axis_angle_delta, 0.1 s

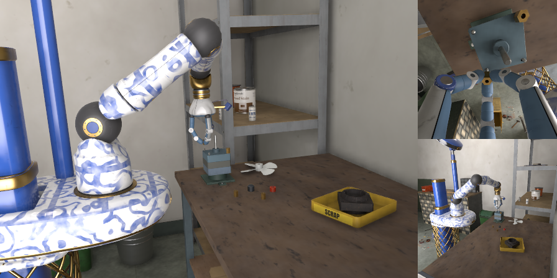R 392 282 139, 1 -1 -100, -73 -69 0, 8, tips 0 -13 146, 11 6 146, -9 5 146. Base. Camera 117 -959 420, 22 95 -21, 97 -24 -5

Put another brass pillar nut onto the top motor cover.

position: -0.2 0.0 -1.0; gripper: 0.0; thumb: 0.0 0.9 -0.5; index: -1.2 -0.7 -0.7; middle: 1.2 -0.6 -0.7
